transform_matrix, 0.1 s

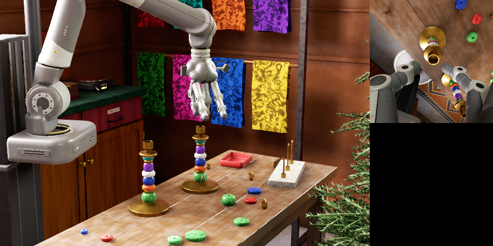R 534 114 259, 0 0 -100, 54 -84 0, 40, tips 0 -33 176, 30 125 157, 0 30 178, -30 125 157. Camera 934 -1740 669, -23 95 -23, 97 24 0
matrix: 0.839 0.544 -0.003 0.534 0.544 -0.839 0.003 0.114 -0.001 -0.004 -1.000 0.259; gripper: 0.040; thumb: 0.000 -0.033 0.176; index: 0.030 0.125 0.157; middle: 0.000 0.030 0.178; ring: -0.030 0.125 0.157

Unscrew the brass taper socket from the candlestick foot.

matrix: 0.864 0.503 -0.001 0.536 0.503 -0.864 -0.002 0.109 -0.002 0.001 -1.000 0.246
